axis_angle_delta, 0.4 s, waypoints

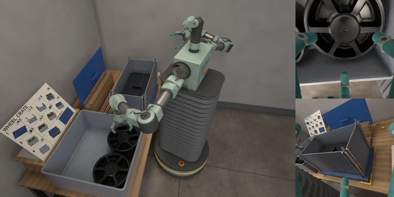R 333 -412 1125, 70 70 -13, 27 -43 -86, 142, tips 0 -82 146, 71 41 146, -71 41 146. L 286 496 890, -1 1 -100, 64 -76 -1, 99, tips 0 58 147, 49 -28 147, -50 -29 147. Base. Camera -289 1093 1892, 38 -63 -68, -86 -50 -3

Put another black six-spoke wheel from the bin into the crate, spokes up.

right position: 0.0 0.0 0.0; rotation: 0.97 -0.26 -0.01 0.1; thumb: 0.0 -0.1 0.1; index: 0.0 0.0 0.0; middle: 0.0 0.0 0.0
left position: 0.4 0.1 -12.4; rotation: -0.61 -0.51 0.61 0.9; gripper: 10.0; thumb: 0.0 0.0 0.0; index: 0.0 0.0 0.0; middle: 0.0 0.0 0.0
base: 0.0 0.0 0.0
